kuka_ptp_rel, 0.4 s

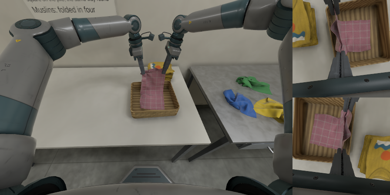R joints 117 22 -125 80 -50 65 -52, 693 -115 191, -2 21 -98, 100 5 -1, 2. L joints 102 18 -98 77 108 -80 -29, 687 20 193, 0 -18 -98, -100 -5 1, 2. Torso joints 652. Base. Head 0 49. Camera 136 0 574, 66 0 -76, 0 -100 0

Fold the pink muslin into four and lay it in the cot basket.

R: PTP_REL {A1 2.12, A2 4.80, A3 -0.87, A4 15.63, A5 -12.86, A6 -9.72, A7 17.42}
R: GRIP(5.6)
L: PTP_REL {A1 0.03, A2 3.05, A3 -1.60, A4 11.89, A5 -6.94, A6 5.94, A7 4.78}
L: GRIP(0.0)
